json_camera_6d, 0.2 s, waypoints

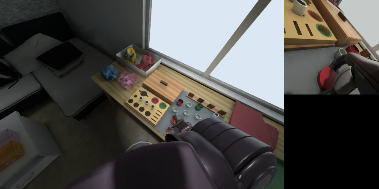R 254 214 751, 0 54 84, 17 -83 53, 57, tips 12 3 105, 20 72 105, 5 74 105, -8 34 55, -18 33 50. Base. Head -21 57. Camera 1511, 0 -54 -84
{"arm": {"position": [0.254, 0.214, 0.751], "rotation": [-0.986, -0.140, 0.091, 0.166, -0.831, 0.530], "gripper": 0.057, "thumb": [0.012, 0.003, 0.105], "index": [0.020, 0.072, 0.105], "middle": [0.005, 0.074, 0.105], "ring": [-0.008, 0.034, 0.055], "little": [-0.018, 0.033, 0.050]}, "base": [0.000, 0.000, 0.000], "head": [-0.359, 1.001]}

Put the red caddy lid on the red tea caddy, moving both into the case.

{"arm": {"position": [0.254, 0.214, 0.751], "rotation": [-0.986, -0.140, 0.091, 0.166, -0.831, 0.530], "gripper": 0.048, "thumb": [0.012, 0.007, 0.105], "index": [0.020, 0.066, 0.105], "middle": [0.005, 0.069, 0.105], "ring": [-0.008, 0.034, 0.055], "little": [-0.017, 0.033, 0.050]}, "base": [0.000, 0.000, 0.000], "head": [-0.357, 1.001]}
